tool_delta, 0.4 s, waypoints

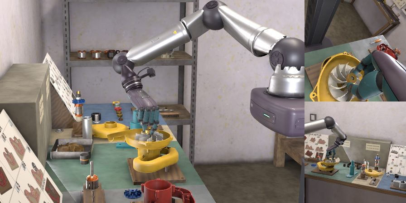R -9 471 1574, 0 100 0, 66 0 -75, 10, tips 16 30 124, 15 64 125, 7 45 62, -10 43 56, -22 41 51. Base. Camera 604, 0 23 97, 100 -1 0

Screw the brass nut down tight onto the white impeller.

R503501500500500457506t500495500i500505500m500500500r500500500l501499500 B500500500
